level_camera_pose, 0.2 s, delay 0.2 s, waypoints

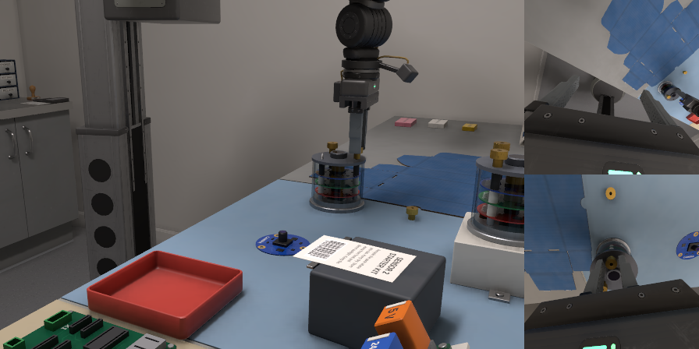R 175 190 919, 0 100 0, -39 0 -92, 26. L 355 -118 1329, 0 100 0, -18 0 -98, 110. Base. Camera 1130, 0 26 97, 100 -1 0
R544547480500600500461500408026 L589470582500600500482500402110 B500500500

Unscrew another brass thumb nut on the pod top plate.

R544547480500600500402500483026 B500500501
